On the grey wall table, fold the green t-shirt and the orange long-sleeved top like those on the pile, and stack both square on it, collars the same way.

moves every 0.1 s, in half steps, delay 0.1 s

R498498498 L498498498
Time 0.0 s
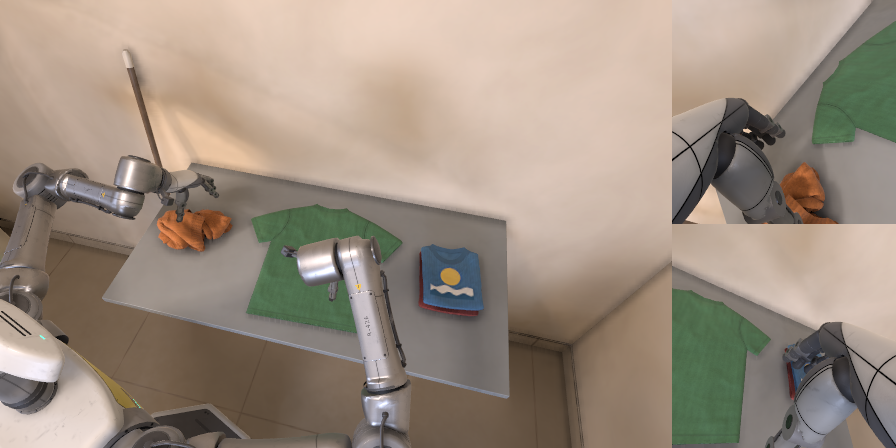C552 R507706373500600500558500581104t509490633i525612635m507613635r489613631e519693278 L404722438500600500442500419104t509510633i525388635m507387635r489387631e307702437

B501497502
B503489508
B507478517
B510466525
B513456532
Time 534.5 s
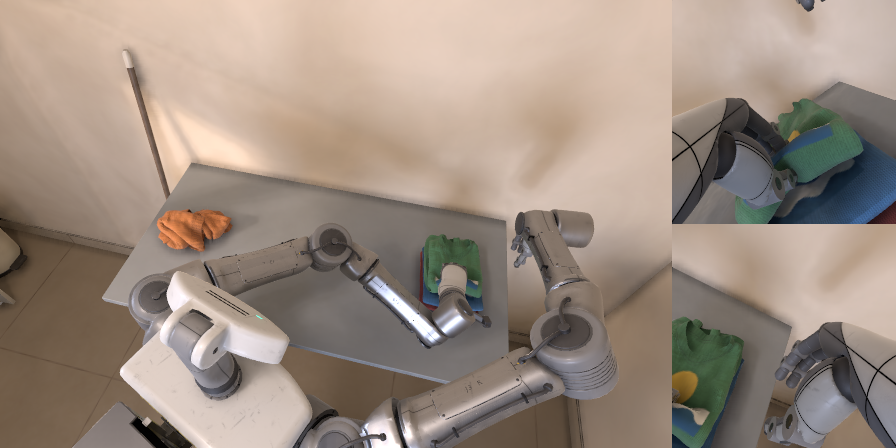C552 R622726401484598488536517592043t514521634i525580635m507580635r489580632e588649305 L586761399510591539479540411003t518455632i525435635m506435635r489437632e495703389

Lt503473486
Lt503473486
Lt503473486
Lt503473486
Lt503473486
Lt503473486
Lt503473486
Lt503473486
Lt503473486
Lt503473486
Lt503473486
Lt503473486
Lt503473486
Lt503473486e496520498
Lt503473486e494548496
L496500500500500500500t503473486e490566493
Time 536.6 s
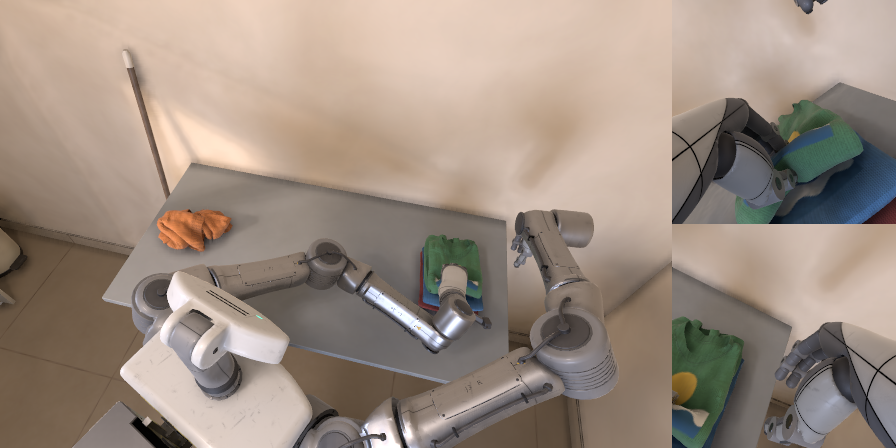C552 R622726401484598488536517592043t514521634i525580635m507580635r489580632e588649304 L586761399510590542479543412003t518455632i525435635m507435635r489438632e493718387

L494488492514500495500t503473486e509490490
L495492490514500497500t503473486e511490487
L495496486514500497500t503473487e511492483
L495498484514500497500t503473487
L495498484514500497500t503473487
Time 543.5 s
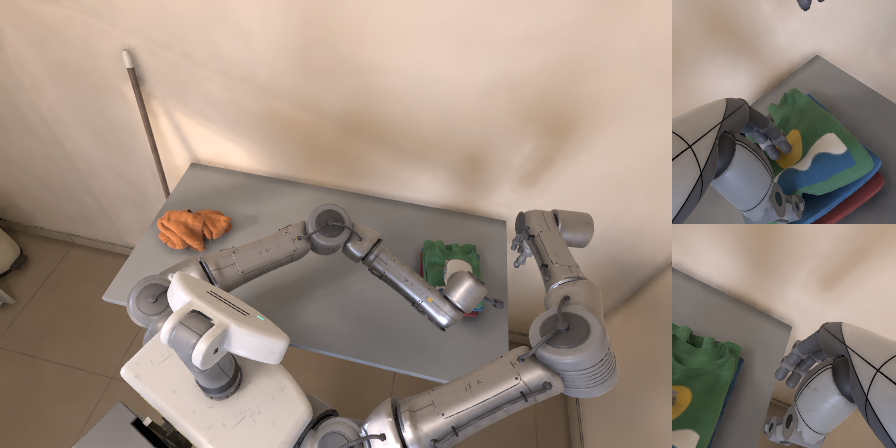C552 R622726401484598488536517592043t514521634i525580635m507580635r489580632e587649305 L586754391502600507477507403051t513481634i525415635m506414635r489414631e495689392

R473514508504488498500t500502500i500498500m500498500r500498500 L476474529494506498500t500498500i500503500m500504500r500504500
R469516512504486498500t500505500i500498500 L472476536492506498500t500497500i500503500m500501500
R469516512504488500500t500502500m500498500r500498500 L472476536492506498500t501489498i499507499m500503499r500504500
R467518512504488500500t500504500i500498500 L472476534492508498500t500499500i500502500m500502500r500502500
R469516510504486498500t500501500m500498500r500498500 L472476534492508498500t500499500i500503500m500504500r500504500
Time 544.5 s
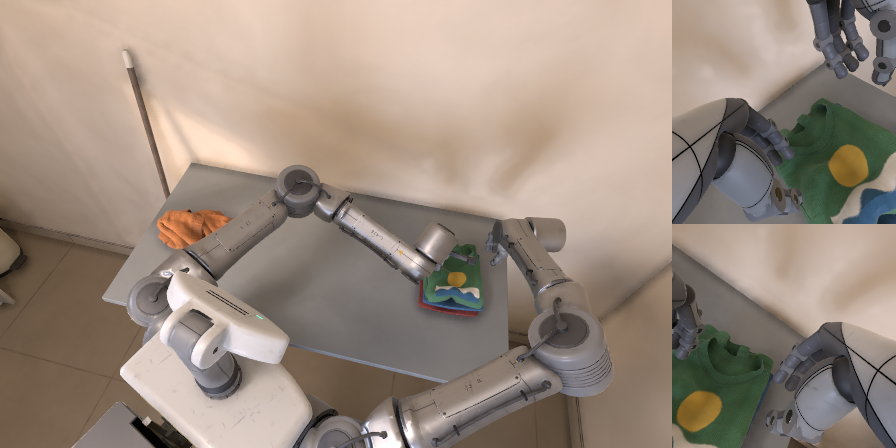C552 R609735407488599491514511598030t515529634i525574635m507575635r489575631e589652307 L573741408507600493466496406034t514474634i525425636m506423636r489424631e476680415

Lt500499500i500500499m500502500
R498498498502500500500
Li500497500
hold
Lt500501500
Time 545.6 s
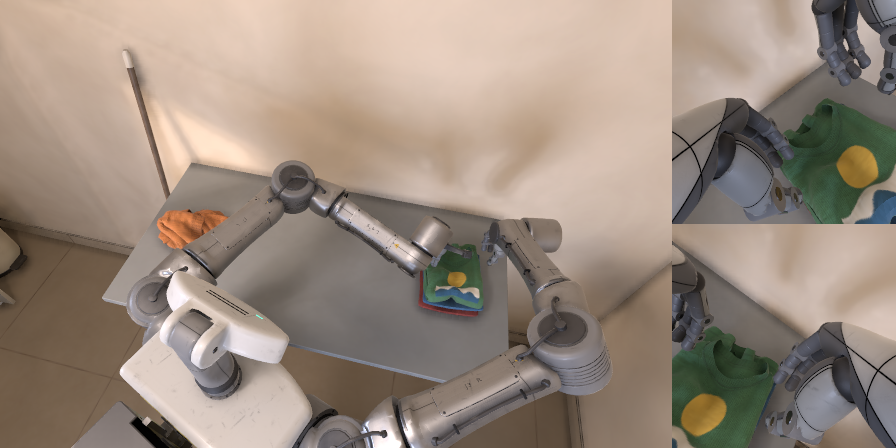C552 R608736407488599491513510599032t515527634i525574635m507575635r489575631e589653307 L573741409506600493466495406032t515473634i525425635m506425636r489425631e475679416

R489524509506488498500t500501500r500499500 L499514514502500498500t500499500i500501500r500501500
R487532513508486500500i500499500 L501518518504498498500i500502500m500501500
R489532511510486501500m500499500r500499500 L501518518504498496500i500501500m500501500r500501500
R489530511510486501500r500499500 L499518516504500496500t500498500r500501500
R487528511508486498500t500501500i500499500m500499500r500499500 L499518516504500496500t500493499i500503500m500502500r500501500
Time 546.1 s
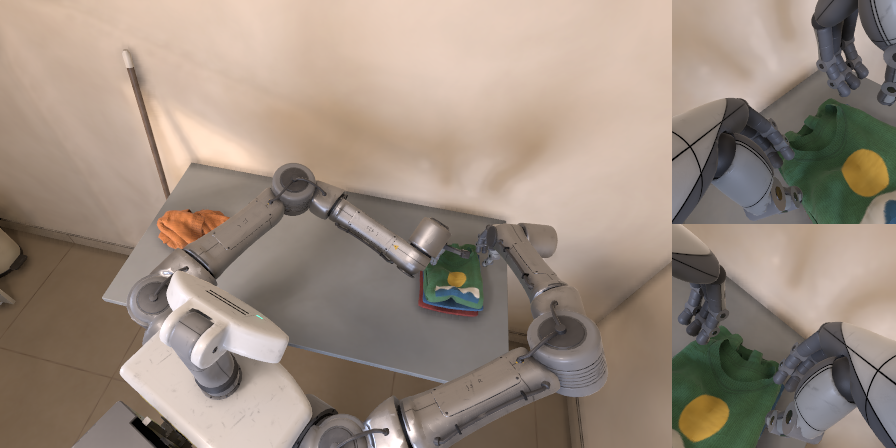C552 R606742410489599495503505600030t515528634i525574635m507574635r489575631e591659307 L574745413508600495467498406030t515472634i525426635m506426635r489425631e474682417

R485528511508486498500 L499520516504498496500t500499500i500501500m501500500
R487530511508486500500t500501500i500499500m500499500r500499500 L499520516504498496500t500496499i500503500m500502500r500501500
R492534508506492500500t500501500i500499500e505538514 L499526512t500502500i500501500m500501500
R494536506504498500500t500501500i500499500m500499500r500499500e501528516 L502532506504500498500r500501500
R494536504504500500500t500504499i500498500e501528514 L500538502
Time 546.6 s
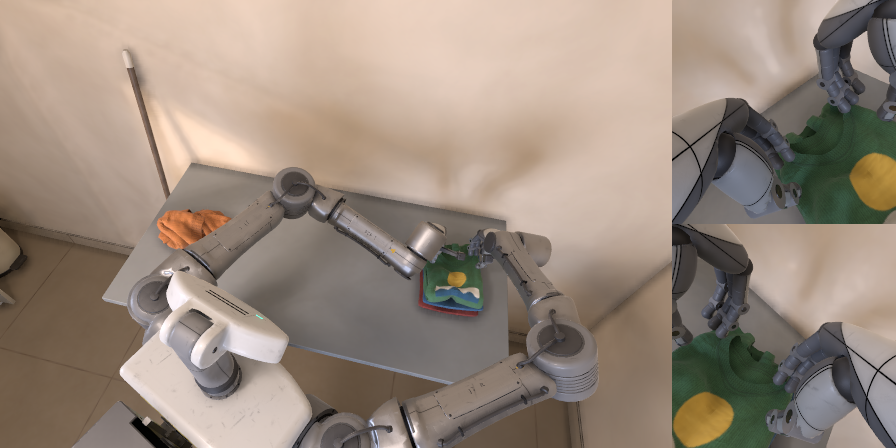C552 R604751413489599500492499600028t515529634i525573635m506573635r489573631e593668309 L574751417510599498467502406024t516468634i525428635m507428635r489427631e474687417

R494534502t500501500i500499500 L498534502502500498500
R496520500 L498520500
R496504500 L498506500
hold
hold
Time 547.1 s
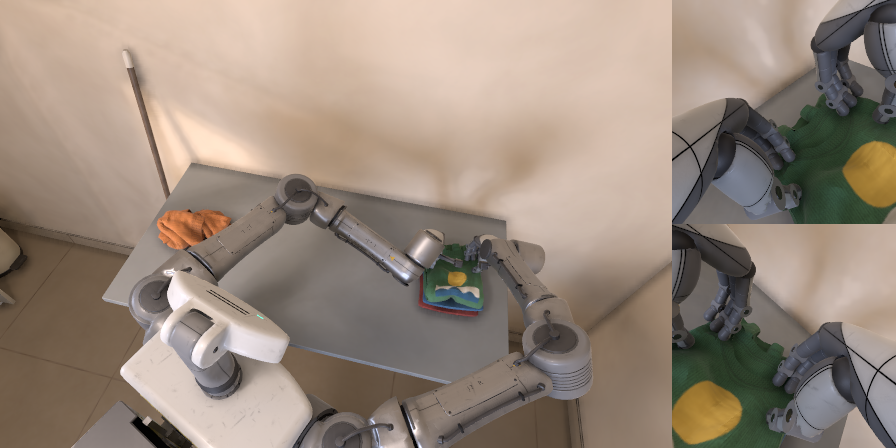C552 R604758414489599502492497600026t515530634i525571635m506572635r489573631e594671310 L575758418511599500467503406026t515470634i525428635m507428635r489427631e475691417

hold
hold
hold
R498500498
hold
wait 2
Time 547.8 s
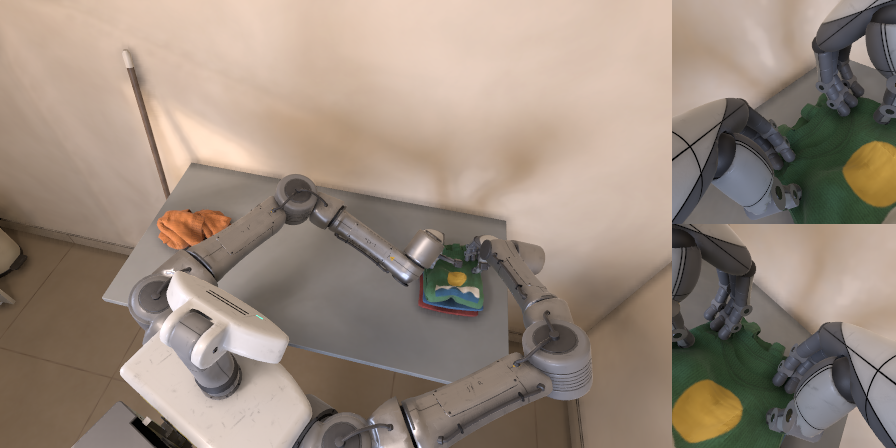C552 R604758414489599502492497600025t515530634i525571635m506572635r489573631e594672310 L575758418511599500467503406026t515470634i525428635m506428635r489427631e475691417

R496498500
hold
R496500500t500499500 L496500500
L496502500
R496500500 L498502500
hold
R496500498 L498500498
L496502498
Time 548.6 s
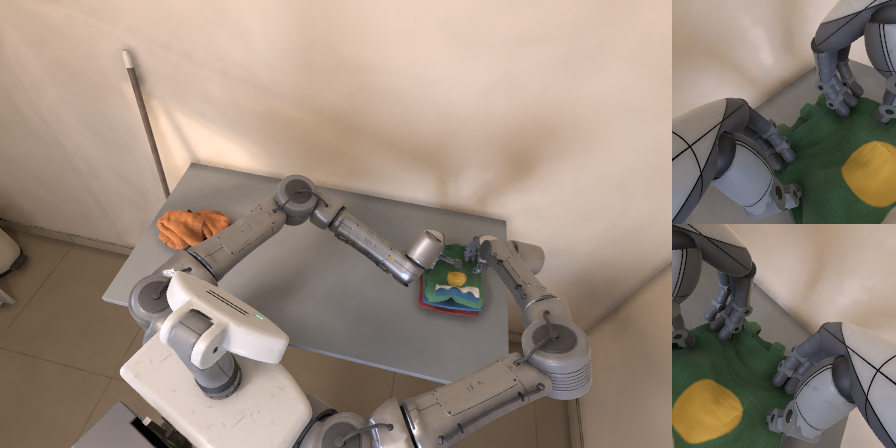C552 R604759414489599502492497600026t515529634i525571635m506572635r489573631e594672310 L575759418511599500467503406026t515470634i525428635m507428635r489427631e475692417

hold
Lt500500501
hold
L498498500t500501501
hold
R496500500
Lt500501500
R496498500 L496498502
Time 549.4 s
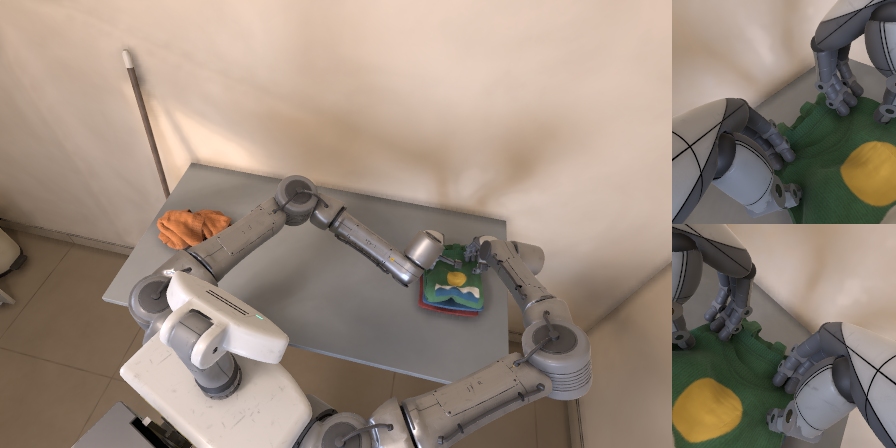C552 R604759414489599502492497600026t515529634i525571635m506572635r489573631e594672310 L575759418511599500467503406026t515470635i525428635m506428635r489427631e475692417

R498498502 L496498504
R498498504 L496500506
R498500506 L496500508
R498498506 L496500508
R498498506t500501500 L498498508t500500499
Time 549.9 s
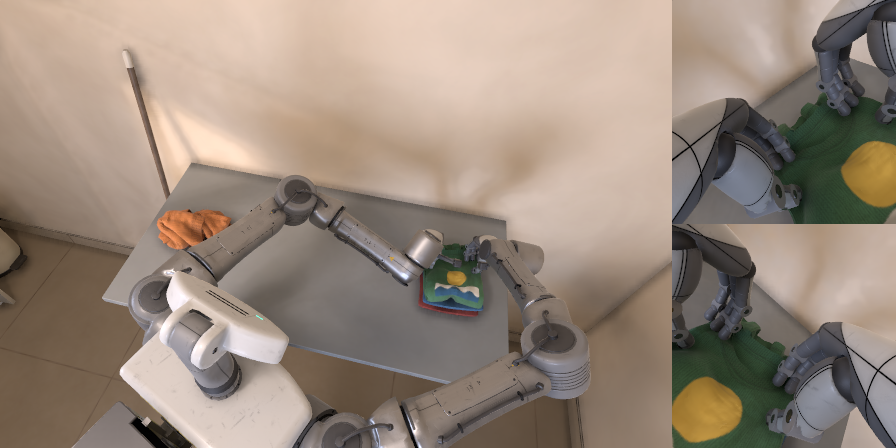C552 R604759415489599502492497600026t515529634i525571635m506572635r489573631e594673311 L575759419511599500467503406026t515471635i525428635m506428635r489427631e474692417

R498498506 L498498508
R498500504 L496500508
R498500504 L496500506t500499500
R498500506 L496500506r500501500
R498498506 L498500508t500495499i500503499m500501499r500504500
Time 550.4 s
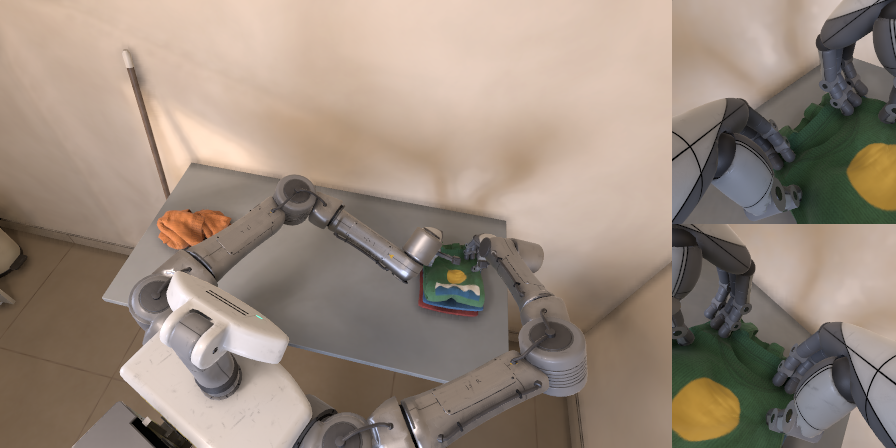C552 R604759416489599502492497600026t515529634i525571635m506572635r489573631e593674312 L575759421511599500467503406027t515471634i525428635m506428635r489427631e474693417

R498500504 L498500508t501491498i500505499m500503499r500506500
R498500504 L496500508t501491498i500505499
R498500506 L496498508t500495499
R498500506 L496498508t499499500r500502500
R498502506 L498500506t499502501i500499501m500500501r500502500
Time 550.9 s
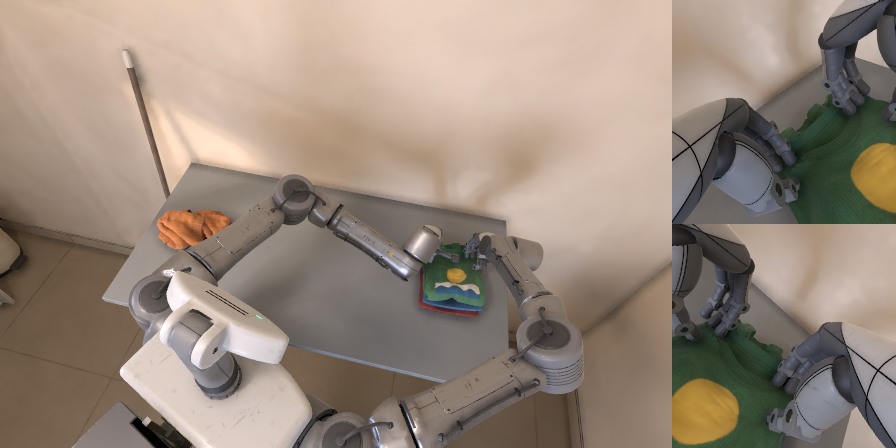C552 R605759418489599502492497600026t515529634i525571635m506571635r489573631e593675314 L574760423511599500467503406014t517463632i525434634m506431634r489433631e473693418

L498500506t499503501
Rt500501500 Lr500502500
Lm500501500r500502500
L496500500
Ri500501500 Lt500501501
Rt500502499m500502501
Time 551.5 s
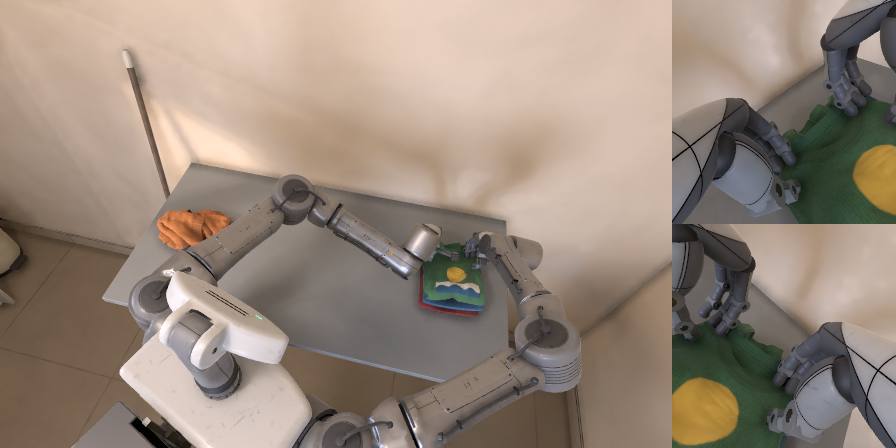C552 R605760418489599502492497600026t515529634i525571635m506571635r489573631e593675315 L574760424511599500467503406017t516466634i525433635m506432635r489437631e473693418

hold
Lm500501500r500501500
R496492500t500499500i500503501m500504501r500501500 L496490500t500501500r500500501
R496478500 L496476498t499503500i500497500m500498500r500495501
R496466500t500497500i500505500m500506500r500503500 L498466498t499504500i500496500m500496500r500492500
R496460498i500502500m500503500 L498462500t499507500i500493500m500493500r500491499
R496458492500504498500t499497500r500503500 L490458495t500502500i500497500m500497500
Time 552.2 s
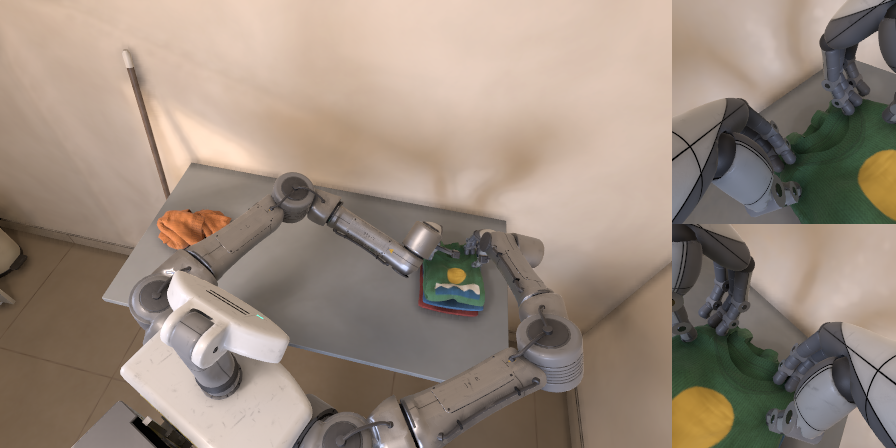C552 R605756419489599502492497600030t515529634i525574636m507575636r489574631e593674314 L574756424511599500467503406022t515468634i525431635m506431635r489433632e473691418

R493454484496512498500m500499500 L479456485498502502500t499504500i500496500m500496500r500494500
R490452473492516500500t500498500i500501499m500500499e486442493 L469456476496506504500t500502500e487468513
R492450469492518500500r500501500 L465456476494506506500t499503500i500497500m500496500r500496500e483466511
R492450471492520500500t500498500i500502500m500501500r500501500 L465456476494504504500e483472511
R494452472492520500500r500501500 L467458476494504504500t500503500i500498500r500498500e485476509
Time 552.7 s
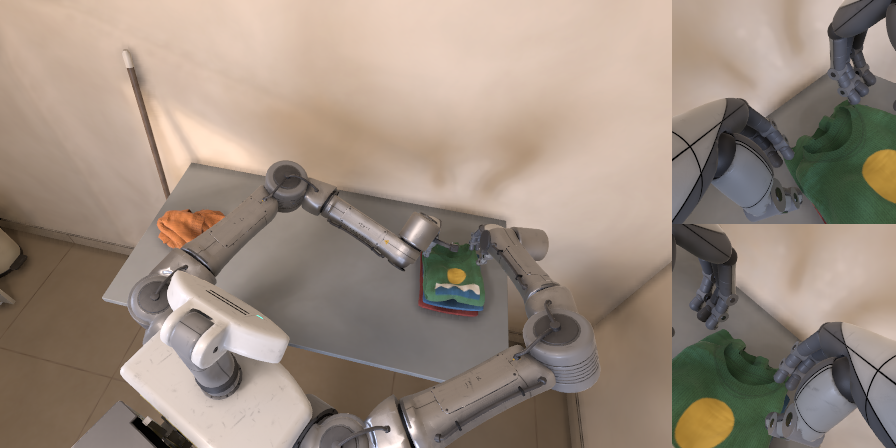C552 R604745414490599500502501600035t514525634i525576635m507577635r489577631e591660310 L569746420509600497464500407033t515474634i525425635m507425635r489424631e469683421

R494454472492518500500t500498500i500502500m500502500r500502500 L469458476496506506500i500497500m500498500r500497500e484470507
R492454469492518500500i500501500 L469456476496506506500r500498500
R492452469490518497500t500498500i500502500m500502500r500502500 L467456476494504506500t500502500i500498500m500498500r500498500
R492450471490518497500i500501500e487466485 L467454476494504504500
R492452473492518500500t500498500i500502500m500502500r500502500e497482478 L465456478494506504500t500502500i500499500m500498500r500498500
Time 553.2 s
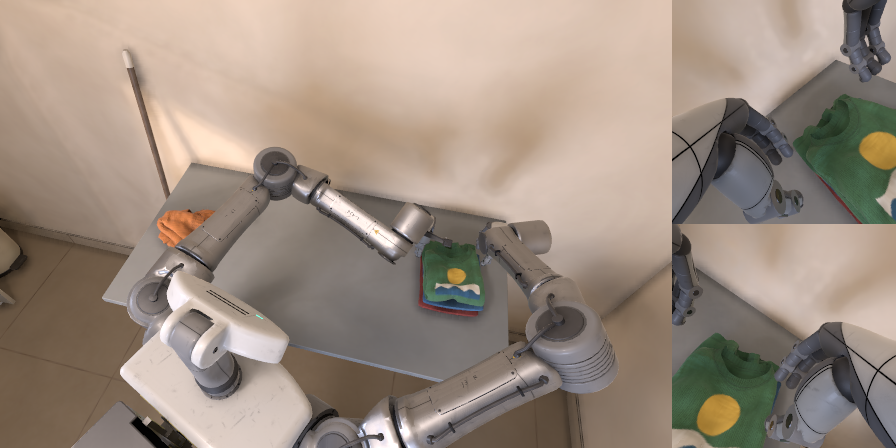C552 R603733406490599494520508598039t514523634i525579635m507579635r489579632e585644305 L562735413505600492461495408039t514476634i525421635m507421635r489421631e463675424

R492454471492520500500i500501500m500501500e502488474 L467458476494506506500i500499500
R493464478494514500500e501492482 L475466481
R495480488496506500500e500500496 Lt500501500
Re502506506
hold
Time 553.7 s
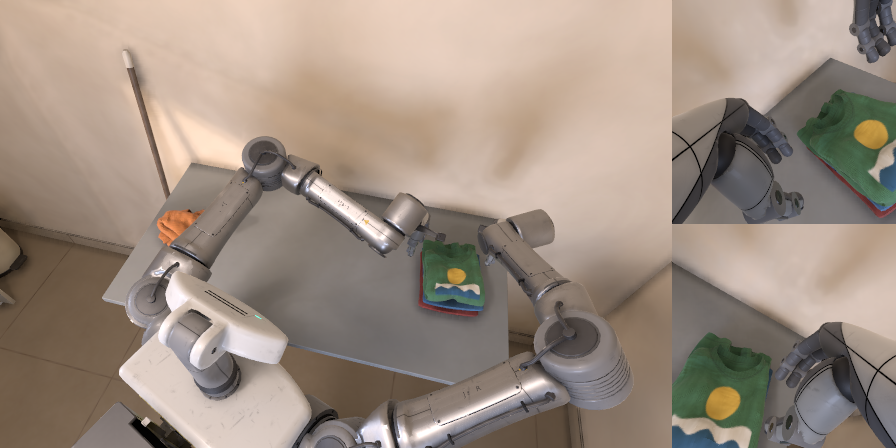C552 R602724400489599490533513594043t514522634i525580635m507580635r489581632e584640299 L555726408502599488458490410042t514478634i525420635m507420635r489419631e459669425

hold
hold
R496496498 L496496498
R496496498 L496496496
R496496498
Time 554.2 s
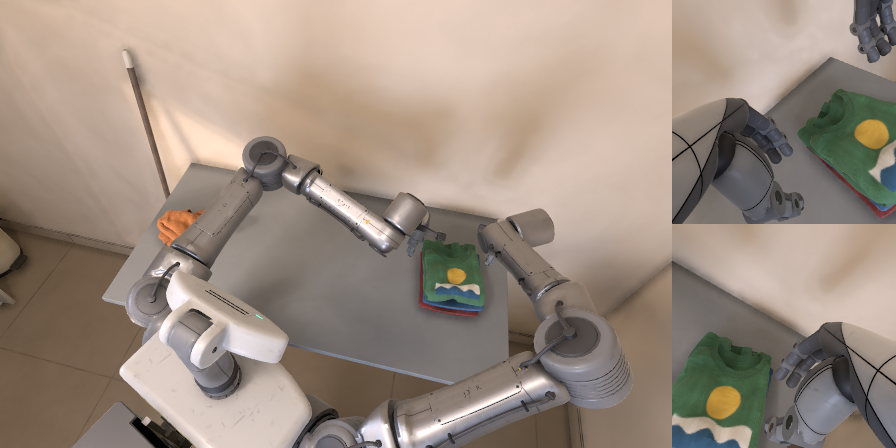C552 R602724400489599490532513594043t514522634i525580635m507580635r489581632e585640299 L555726408502599488458490410043t514479634i525420635m507420635r489419631e459669425

hold
hold
hold
B496505506
B488514517
B479525529
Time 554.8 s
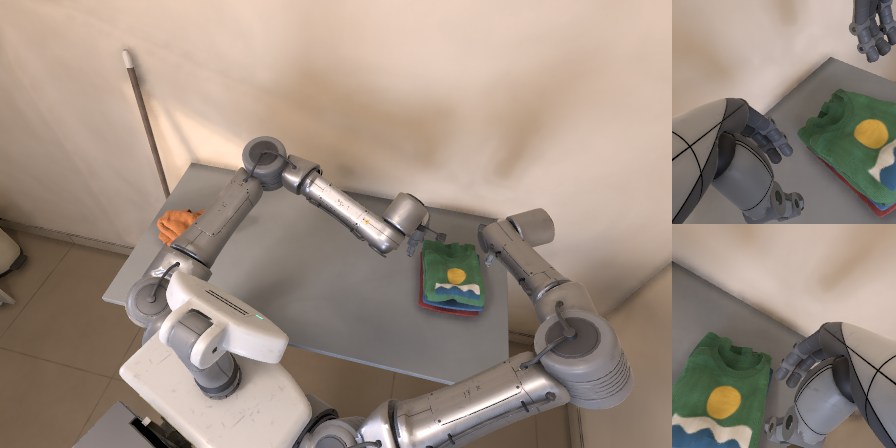C552 R601724401489599490532513594043t514522634i525580635m507580635r489581632e584640299 L555726409502599488458490410043t514479634i525420635m507420635r489419631e458669425

B471534539
B464541548
B459545554
B457548558
B457548558
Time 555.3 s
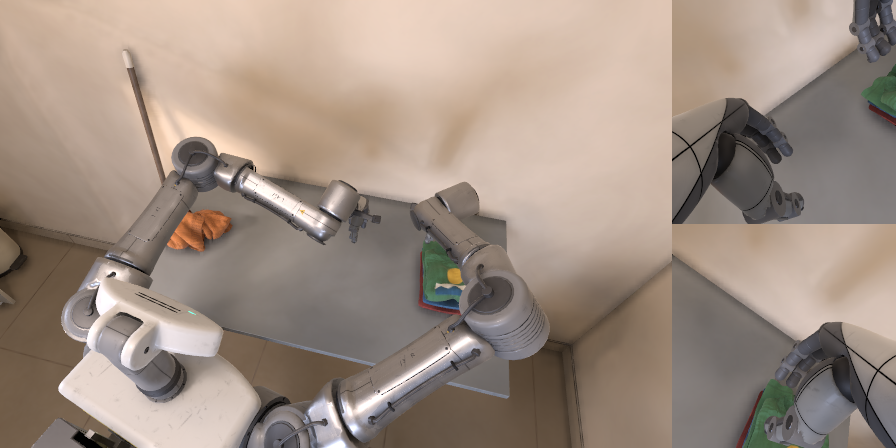C552 R558723420491599488517514598043t514522634i525580635m507580635r489581632e557639316 L511726421504599489472490404043t514479634i525420635m507420635r489419631e414669423

B459546555
R498500498 B462541551
B468535543
B476527533
B485518521
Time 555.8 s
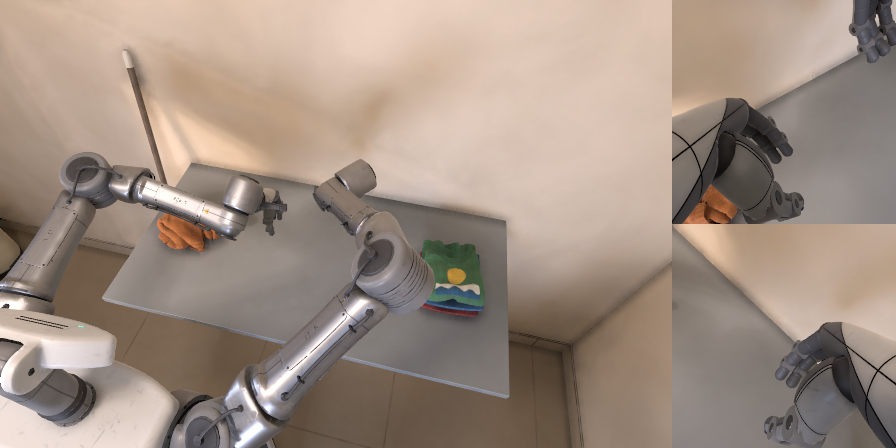C552 R501723434494599486499513599043t514522634i525580635m507580635r489581632e521640333 L455726426506599490491490401043t514479634i525420635m507420635r489419631e360669409

B494508510
hold
hold
hold
hold
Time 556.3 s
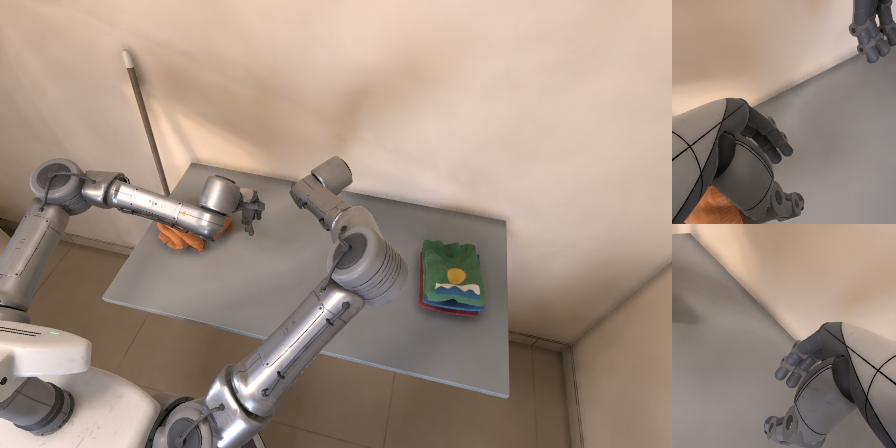C552 R491724436494599486495514599043t514522634i525580635m507580635r489581632e513640336 L445727426506599490495490401043t514479634i525420635m507420635r489419631e350670406

hold
hold
hold
hold
hold
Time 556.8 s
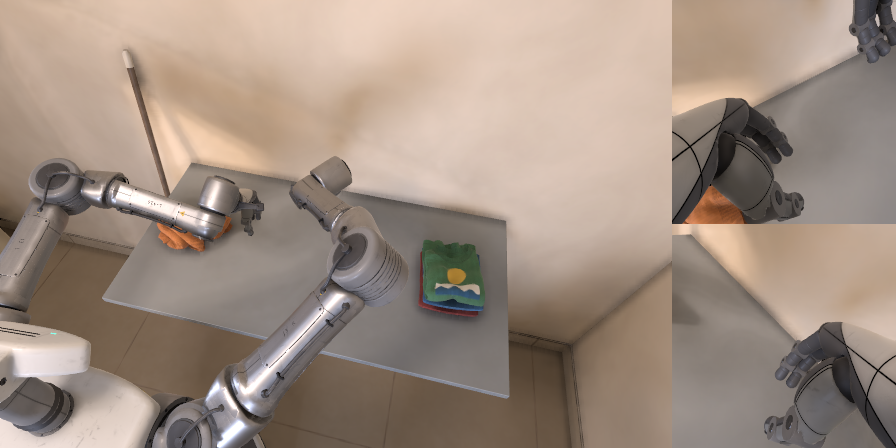C552 R491723436494599486495513599043t514522634i525580635m507580635r489581632e513640335 L444726426506599490495490401043t514479634i525420635m507420635r489419631e350669406

hold
L458492500504504500500
L422488503510510503500
L403486506512512503500
L405486507510512503500
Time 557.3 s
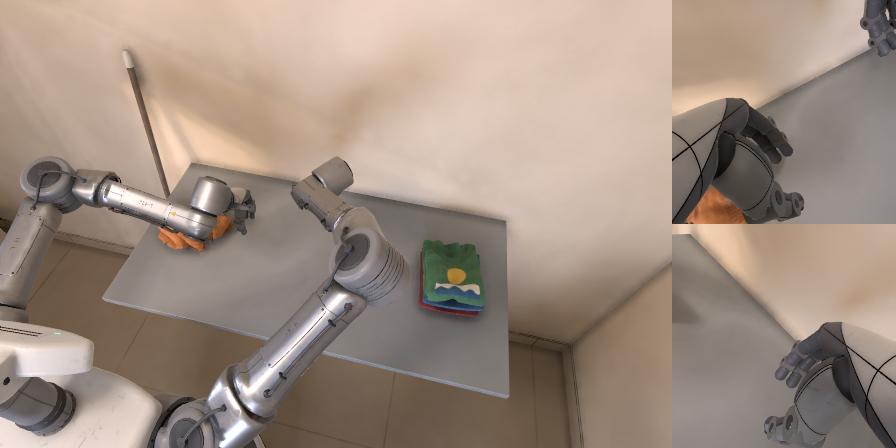C552 R491724436494599486495513599043t514522634i525580635m507580635r489581632e513640335 L435725427505600494490495401043t514479634i525420635m507420635r489419631e337668407

L408486505510512503500e406490495
L410486505510512505500e409488489
L408486505510512505500e407492485
L408486505510512505500e405498480
L409492507504514502500e407504477
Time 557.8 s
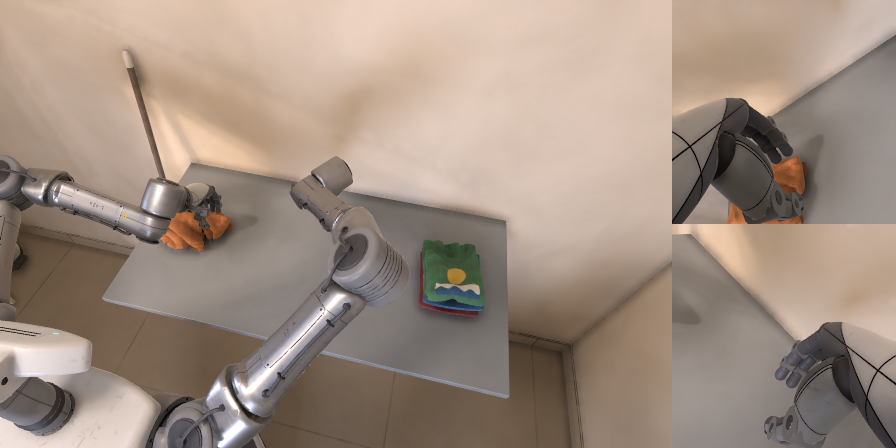C552 R491724436494599486495513599043t514522634i525580635m507580635r489581632e513640335 L413722429502600503480503402043t514479634i525420635m507420635r489419631e317666404

L415500507500514502500e409506473
L417504509498514502500e414506469
L419504509496514502500e414504463
L419502509496514502500
L419502507496514502500
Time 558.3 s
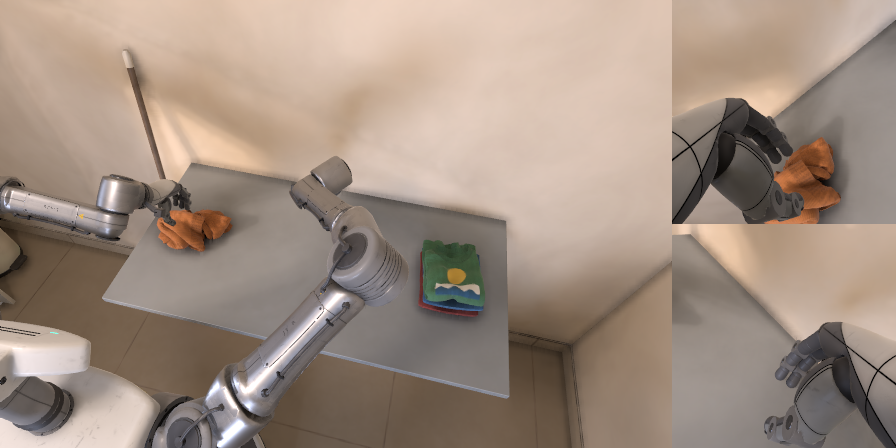C552 R491724436494599486495513599043t514522634i525580635m507580635r489581632e513640335 L389722431501600503467503406043t514479634i525420635m507420635r489419631e288667393

L419502507498514502500
L419504509498514500500
L419504509496514500500
L423502508496512502500
L452500503498508502500
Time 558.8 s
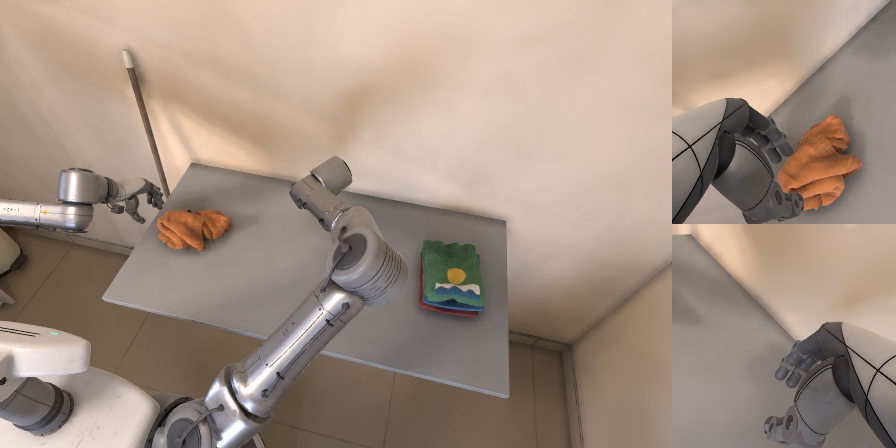C552 R491723436494599486495513599043t514522634i525580635m507580635r489581632e513640335 L370723433501600501456501410043t514479634i525420635m507420635r489419631e272668382

hold
hold
L502500498
hold
R492502498500498500500
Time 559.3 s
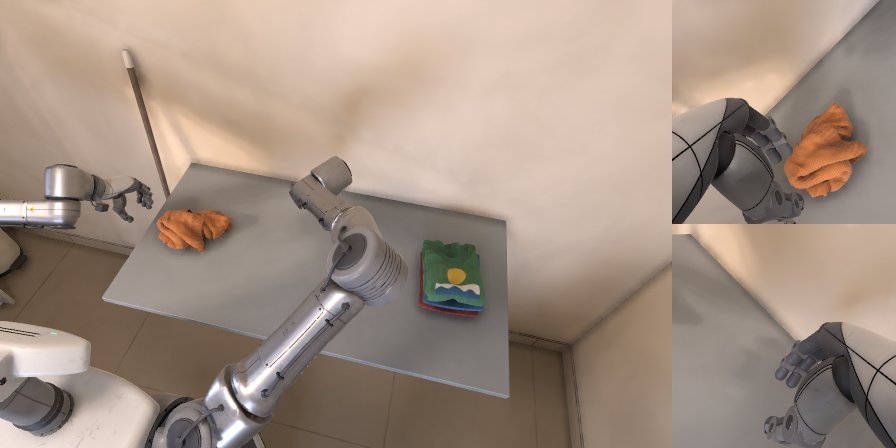C552 R491724436494599486495513599043t514522634i525580635m507580635r489581632e513640335 L364723434500600500452500412043t514479634i525420635m507420635r489419631e268667378

R478512499500492500500
R458526500498484500500e503530524
R438538502498474500500e506546532
R418548501500468500500e508560539
R400556498502462504500e508572543
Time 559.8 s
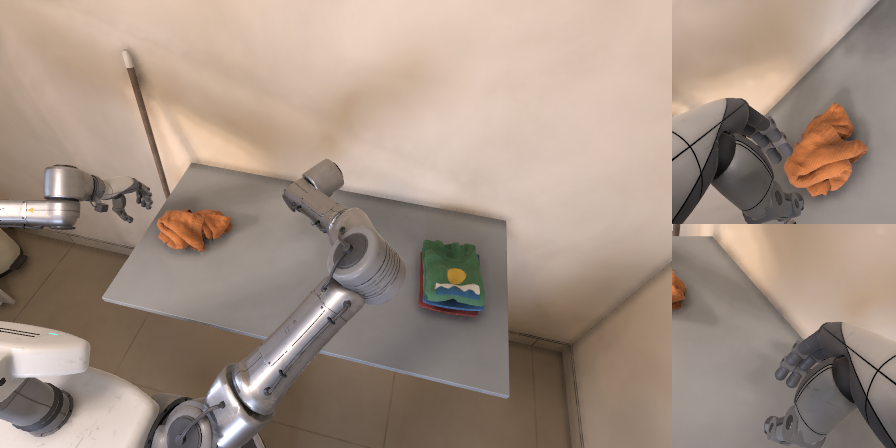C552 R480730436496599484481515597043t514522634i525580635m507580635r489581632e514648341 L363723434500600500453500412043t514479634i525420635m507420635r489419631e268667378

R388558493504458506500e510584543
R380554489508454508500e512600543
R381546487511454511500e514614537
R385536483515456515500e514622527
R395524484519460517500e511626521
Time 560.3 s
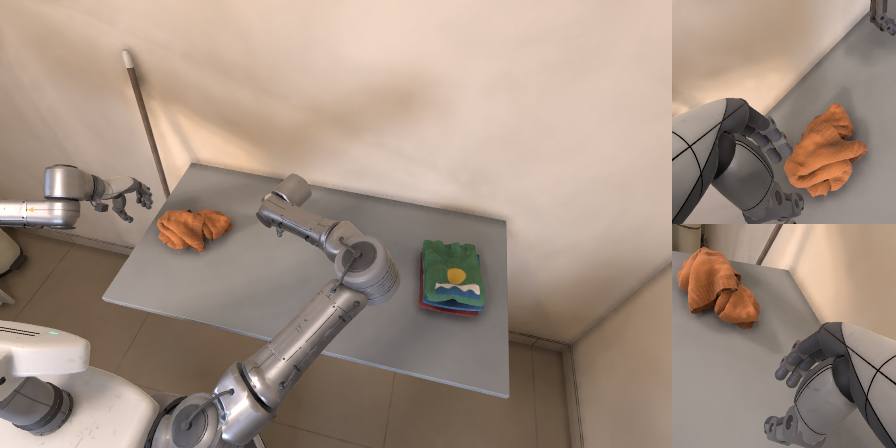C552 R451744435496599489444507583043t514522634i525580635m507580635r489581632e517673350 L363723434500600500453500412043t514479634i525420635m507420635r489419631e268667378

R411510485523464519500e512630509
R431498486525470519500e510624499 Le504500504
R451490489525478519500e509620488
R468482494525486517500e505606484
R486482497523490515500e503594480
